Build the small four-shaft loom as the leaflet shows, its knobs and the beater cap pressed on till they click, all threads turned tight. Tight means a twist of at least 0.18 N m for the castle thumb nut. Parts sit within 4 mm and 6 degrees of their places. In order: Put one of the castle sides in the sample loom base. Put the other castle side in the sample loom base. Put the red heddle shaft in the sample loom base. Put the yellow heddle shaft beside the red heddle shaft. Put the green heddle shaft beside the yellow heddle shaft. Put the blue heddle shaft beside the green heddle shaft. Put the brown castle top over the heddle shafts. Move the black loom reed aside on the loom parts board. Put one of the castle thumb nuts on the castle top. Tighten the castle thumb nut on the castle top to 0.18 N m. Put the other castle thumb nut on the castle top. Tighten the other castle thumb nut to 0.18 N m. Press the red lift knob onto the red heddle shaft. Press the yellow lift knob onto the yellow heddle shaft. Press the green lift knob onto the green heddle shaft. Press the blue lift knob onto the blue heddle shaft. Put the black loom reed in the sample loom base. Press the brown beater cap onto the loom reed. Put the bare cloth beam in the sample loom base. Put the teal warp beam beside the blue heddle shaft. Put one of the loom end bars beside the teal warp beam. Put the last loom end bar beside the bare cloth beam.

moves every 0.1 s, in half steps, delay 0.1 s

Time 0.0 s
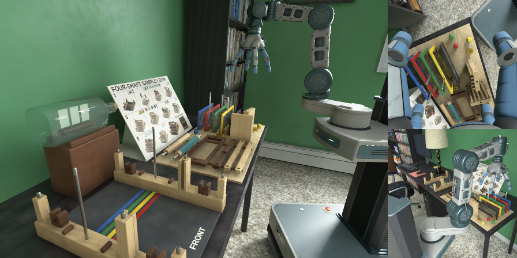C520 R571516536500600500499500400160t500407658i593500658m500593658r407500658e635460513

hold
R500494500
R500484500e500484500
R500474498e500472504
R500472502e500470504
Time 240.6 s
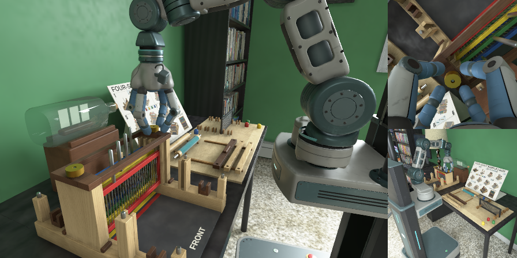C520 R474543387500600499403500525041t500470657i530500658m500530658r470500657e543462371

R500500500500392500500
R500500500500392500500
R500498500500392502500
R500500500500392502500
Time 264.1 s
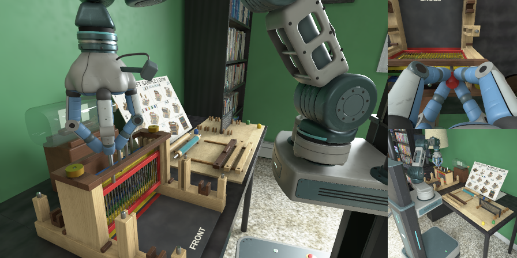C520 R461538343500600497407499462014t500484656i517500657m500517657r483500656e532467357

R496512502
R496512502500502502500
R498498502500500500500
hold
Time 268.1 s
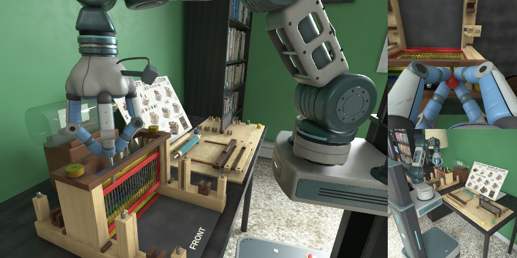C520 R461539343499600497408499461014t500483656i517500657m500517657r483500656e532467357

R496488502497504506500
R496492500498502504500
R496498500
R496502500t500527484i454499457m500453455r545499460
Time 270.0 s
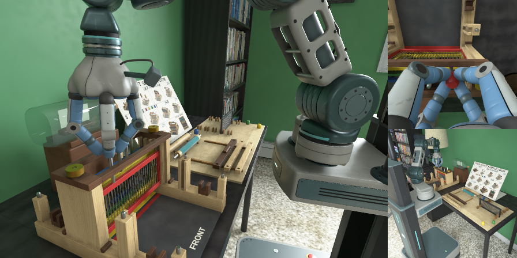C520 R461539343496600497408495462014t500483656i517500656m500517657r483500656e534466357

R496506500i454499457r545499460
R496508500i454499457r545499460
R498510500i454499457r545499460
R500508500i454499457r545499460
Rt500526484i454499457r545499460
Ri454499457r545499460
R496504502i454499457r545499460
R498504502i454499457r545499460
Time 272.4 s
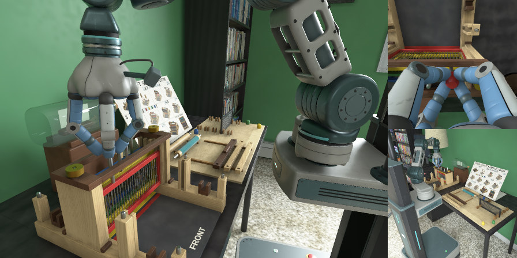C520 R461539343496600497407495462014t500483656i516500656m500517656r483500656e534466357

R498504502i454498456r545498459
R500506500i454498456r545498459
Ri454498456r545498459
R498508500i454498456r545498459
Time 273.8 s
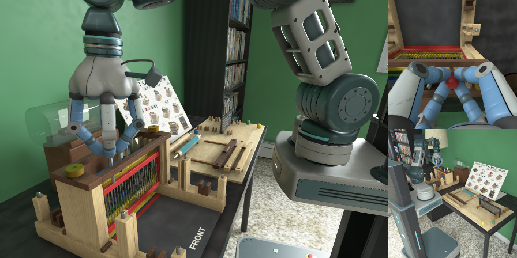C520 R461539343495600497408495462014t500483656i516500656m500517656r483500656e535465357

R502506504i454498456r545498459
R502504502i454498456r545498459
R502504502i454498456r545498459
R504504502i454498456r545498459
R504502500i454498456r545498459
R502502498i454498456r545498459
R498500498i454498456r545498459
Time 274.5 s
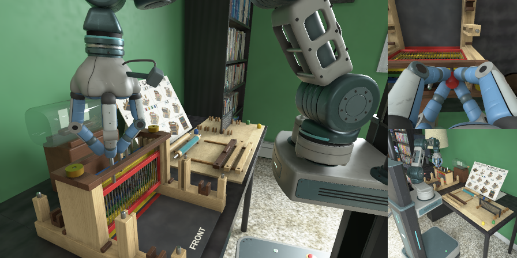C520 R462539343496600497408495462014t500483656i516500656m500517656r483500656e535465357

R496500496i454498456r545498459
R498502496i454498456r545498459
R500504498i454498456r545498459
R500506500i454498456r545498459
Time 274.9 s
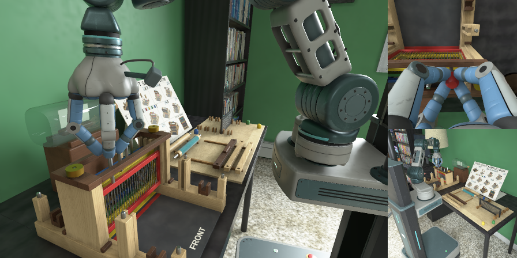C520 R461539342496600497407495463014t500483656i516500656m500517656r483500656e535465357

R500506498i454498456r545498459
Ri454498456r545498459
R500506500i454498456r545498459
R498504498i454498457r545498459
Ri454498456r545498459
R498502496i454498456r545498458
R496500498i454498456r545498459
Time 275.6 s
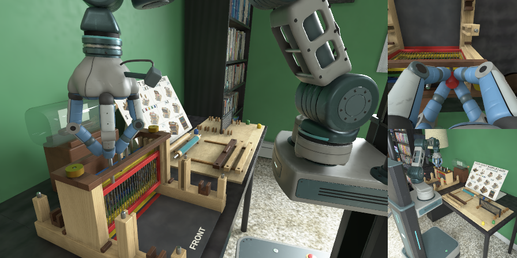C520 R461539342496600497407495463014t500483656i516500656m500517656r483500656e535465357

R494502499i454498457r545498459
R494500499i454498456r545498459
R496498498i454498456r545498459
R498500500i454498456r545498459
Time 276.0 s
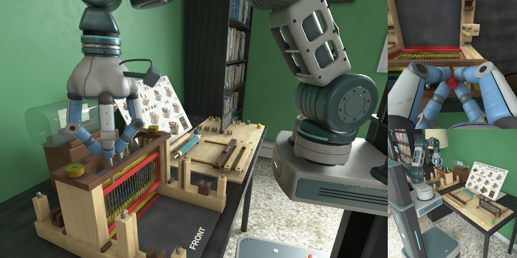C520 R461539342496600497407496462014t500483656i516500656m500516656r483500656e534465357

R498504500i454498456r545498459
R498506500i454498456r545498459
R498508500i454498456r545497459
Ri454498456r545497459
R496506500i454498456r545497459
R494504503i454498456r545497459
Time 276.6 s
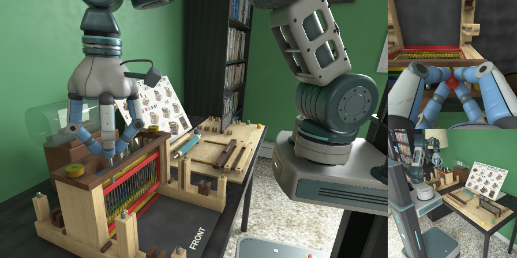C520 R461539342496600497407495462014t500483656i516500656m500517656r483500656e534465357

R493504505i454498456r545497459
R493502505i454498456m500454455r545497459
R495500505i454497456r545497459
R498502504i454497456r545497459
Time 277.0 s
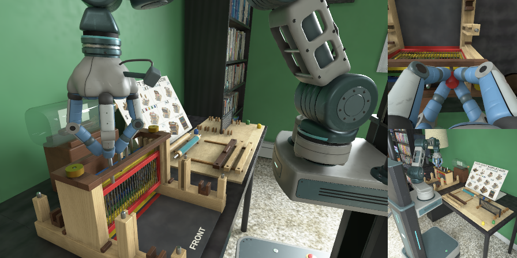C520 R461539342496600497408495462014t500483656i517500656m500516656r483500656e534465357

R498504502i454497456r545497459
R498506502i454497456r545497459
Ri454497456r545497459
R498508502i454497456r545497459
R498506504i454497456r545497459
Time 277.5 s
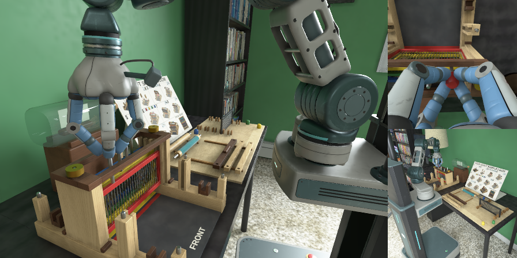C520 R461539343496600497408495462014t500483656i517500656m500517656r483500656e534465357

R499504506i454497456r545497459
R498504504i454497456r545497459
R500506502i454497456r545497459
Ri454497456r545497459
R500508502i454497456r545497459
Ri454497456r545497459
R500506504i454497455r545497458
R501504508i454497455r545497458
Ri454497455r545497458
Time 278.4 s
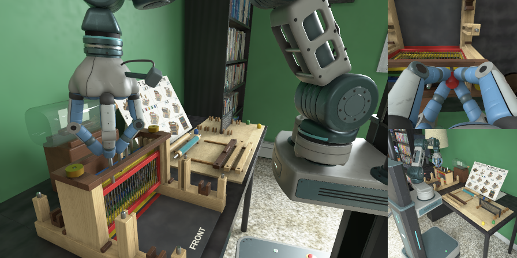C520 R461539343495600497408495462014t500483656i517500656m500517656r483500656e535465357

R501502508i454497456r545497459
R500502502i454497456r545497459
R500504500i454497456r545497459
R500506500i454497456r545497459
R500508500i454497456r545497459
Ri454497456r545497459
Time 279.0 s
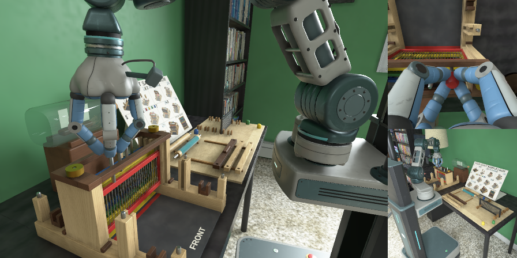C520 R462539343496600497408495462014t500483656i516500656m500517656r483500656e535465357

Ri454497456r545497459
R502504500i454497456r545497459
R504504500i454497456r545497459
Ri454497456r545497459
R502502498i454497456r545497459
Ri454497456r545497459
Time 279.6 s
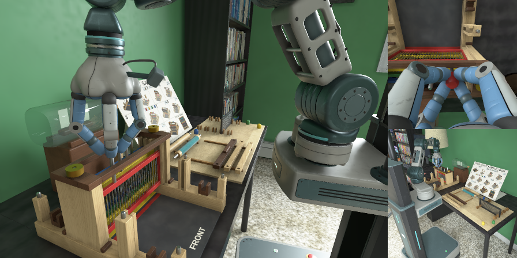C520 R462539343496600497408495462014t500483656i517500656m500517656r483500656e535464357

R498500498i454497456r545497459
R500500496i454497456r545497459
R500502496i454497456r545497459
R500504498i454497456r545497459
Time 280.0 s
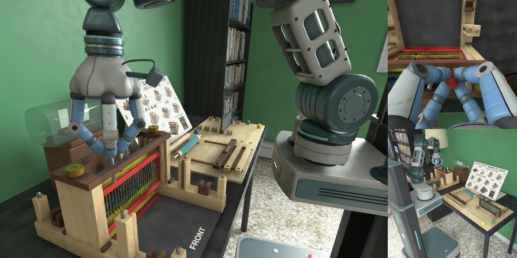C520 R462539343496600497407495462014t500483656i516500656m500517656r483500656e535465357

R500506500i454497456r545497459
R498506500i454497456r545497459
R500506500i454497456r545497459
Ri454497456r545497459
R500502498i454497456r545497459
R498502496i454497456r545497459
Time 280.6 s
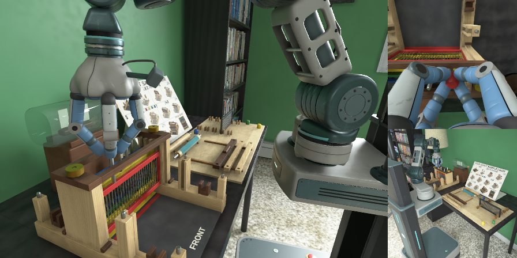C520 R462539342496600497407495462014t500483656i516500656m500517656r483500656e535465357

Ri454497456m500454456r545497459
R498500498i454497456r545497459
R498502498i454497456r545497459
R498500498i454497455r545497458
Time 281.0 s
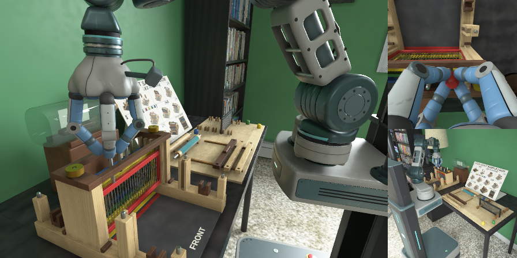C520 R462539342496600497407495462014t500483656i516500656m500517656r483500656e535465357

R498500498i454497456r545497459
R496502498i454497456r545497459
R496504498i454497456r545497458
R498506500i454497456r545497458
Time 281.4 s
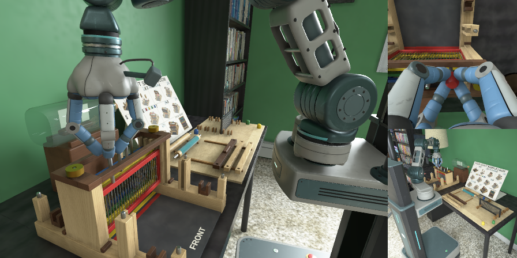C520 R461539342496600497407495462014t500483656i516500656m500517656r483500656e534465357

R500506500i454497456r545497458
Ri454497456r545497459
R500508498i454497456r545497459
R500510500i454497456r545497459
Ri454497456r545497458
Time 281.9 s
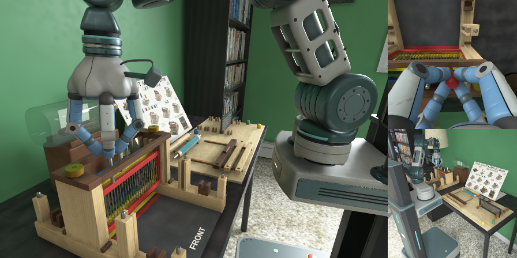C520 R461539342496600497407495462014t500483656i516500656m500517656r483500656e535465357

R498506498i454497456r545497458
R495504495i454497456r545497458
R493504495i454497456r545497458
R496504498i454497456r545497458
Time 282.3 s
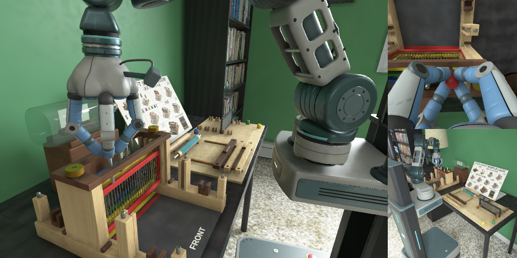C520 R461539342496600497407495463014t500483656i516500656m500516656r483500656e534465357

R496502498i454497456r545497458
R498504500i454497456r545497458
Ri454497456r545497458
R498506500i454497455r545497458
R500506500i454497455r545497458
R498506500i454497455r545497458
R494504501i454497456r545497458
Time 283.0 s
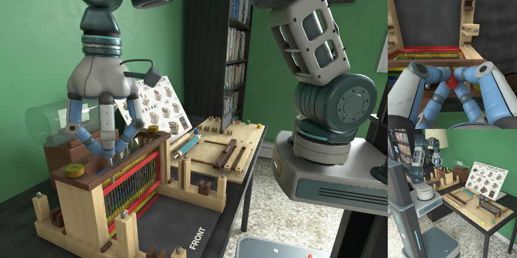C520 R461539342496600497408495462014t500483656i516500656m500517656r483500656e534465357

R492504501i454497456r545497458
R492502503i454497455r545496458
R490500503i454497455r545496458
R494502503i454497455r545496458
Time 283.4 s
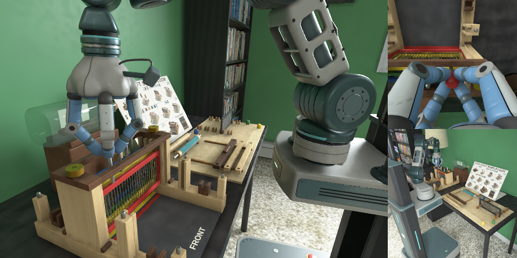C520 R461539342496600497408496462014t500483656i517500656m500516656r483500656e534465357

R498504502i454497455r545496458
Ri454497455r545496458
R498506500i454497455r545496458
Ri454497455r545496458
R496504502i454497455r545496458
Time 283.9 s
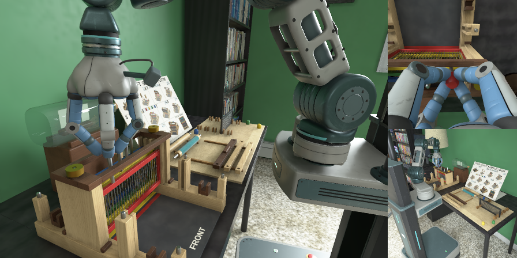C520 R461539342496600497408495462014t500483656i516500656m500517656r483500656e534465357

R495502507i454497455r545496458
R493504507i454496455r545496458
R491502509i454496455r545496458
R495500507i453496455r545496458
R498502504i453496455r545496458
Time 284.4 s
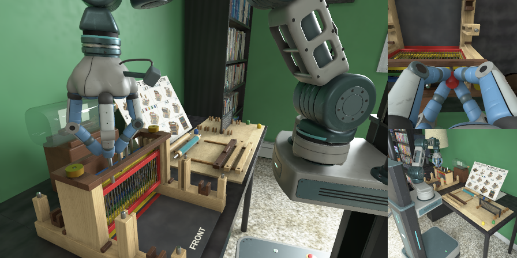C520 R461539342496600497408495462014t500483656i517500656m500516656r483500656e534465357

R498504504i453496455r545496458
R498506504i454496455r545496458
R500506502i454496455r545496458
R498506502i454496455r545496458
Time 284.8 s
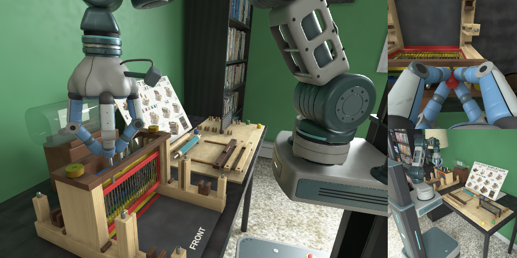C520 R461539343496600497408495462014t500483656i517500656m500517656r483500656e534465357

R496504504i454496455r545496458
R498502504i454496455r545496458
R498504504i454496455r545496458
Ri454496455r545496458
R500506502i454496455r545496458
R500508502i454496455r545496458
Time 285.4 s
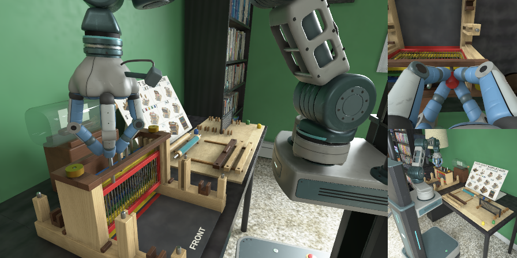C520 R461539343496600497408495462014t500483656i517500656m500517656r483500656e535465358

R498508502i454496456r545496458
R498506504i454496456r545496458
R500504504i454496456r545496458
Ri454496456r545496458
R500506504i454496456r545496458
R500508502i454496456r545496458
Ri454496456r545496458
Ri454496456r545496458
R498508502i454496456r545496458
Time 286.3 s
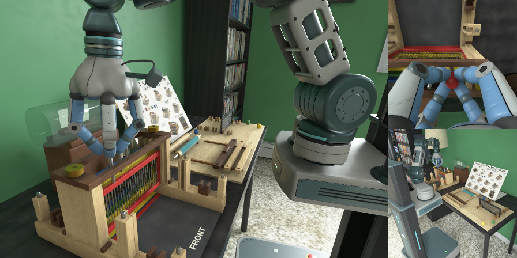C520 R461539343495600497408495462014t500483656i517500656m500517656r483500656e535464358

Ri454496456r545496458
Ri454496456r545496458
Ri454496456r545496458
Ri454496456m500455457r545496458
R496510502i454496456r545496458
R492512503504500496500i454496456r545496458
R490512503505500495500i454496456r545496458
R498502500500500500500t500527484i454496456r545496458
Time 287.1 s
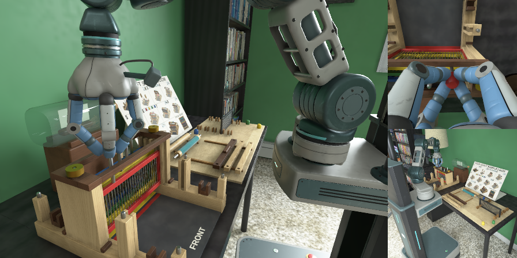C520 R461539343497600498408497462014t500483656i517500656m500516656r483500656e534465357

Ri454496456r545496458
Ri454496456r545496458
Ri454496456r545496458
Ri454496456r545496458
Ri454496456r545496458
Ri454496456r545496458
R498498502502500498500i454496456r545496458
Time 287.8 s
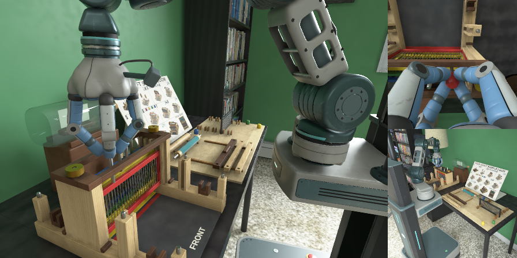C520 R461539343497600498408497462014t500483656i517500656m500517656r483500656e534465357

R500496502505500491500i454496456r545496458
R500496500505500493500i454496456r545496458
Rt500523487i458498464m500459465r541498466
Rt500510495i480498488m500480488r520498488
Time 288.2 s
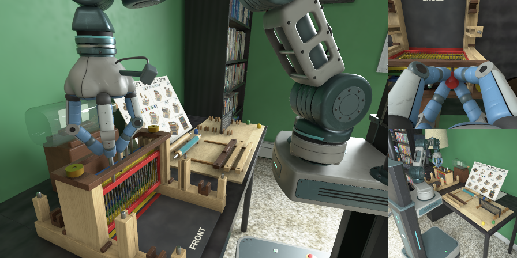C520 R461539343501600500408501462014t500483656i517500656m500517656r483500656e531466356

R500500500500500500500t500499500i501500500m500501500r499500500
Rt500497500i503500500m500503500r497500500
Rt500496500i504500500m500504500r496500500
Rt500492500i508500500m500508500r492500500
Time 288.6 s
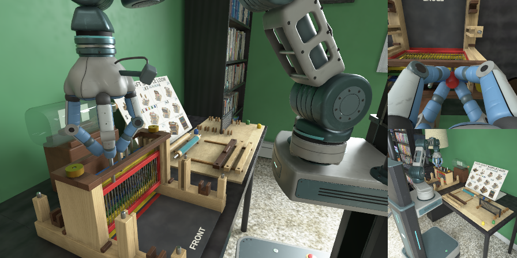C520 R461539343501600500408501462019t500481657i519500657m500519657r481500657e531466356

Rm500508500
Rt500495501m500505501r495500501
hold
hold
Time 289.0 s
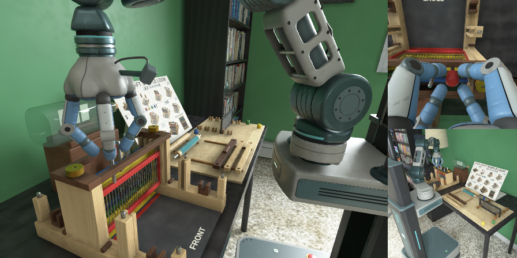C520 R462539343501600501408501462035t500473657i527500657m500527657r473500657e531466356

hold
R500498502
hold
R500486502
R502472502
R510458513
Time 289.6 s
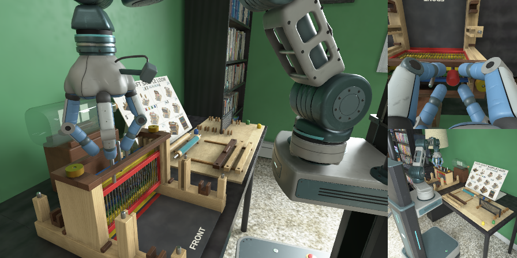C520 R462537343501600501408501462035t500473658i527500657m500527658r473500657e531466356

R520454530
R535472556
R549498577
R557514588
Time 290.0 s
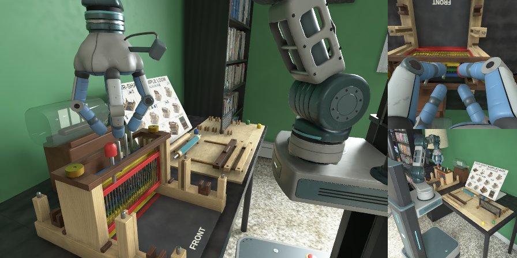C520 R466530349501600500408501462035t500473658i527500657m500527658r473500657e537462359

R561520593
R562524595
R562524595
R562524595
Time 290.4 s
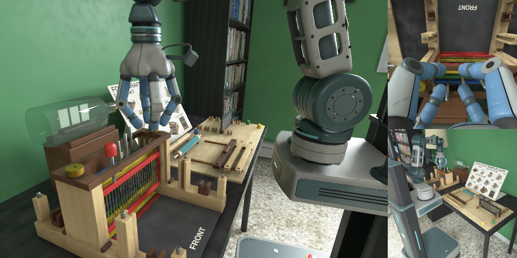C520 R478534369501600500408501462035t500473658i527500657m500527658r473500657e549456365

R561522593
R561522593
R562522595
R560524596
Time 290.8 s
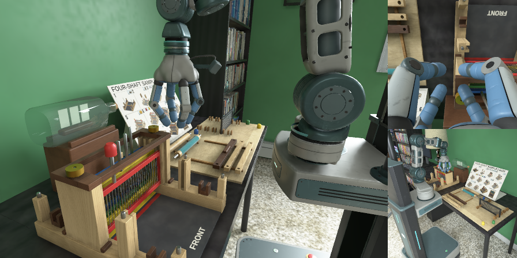C520 R492539388501600500408501461035t500473658i527500657m500527658r473500657e558454369

R559522592
R541516562
R517506524
hold
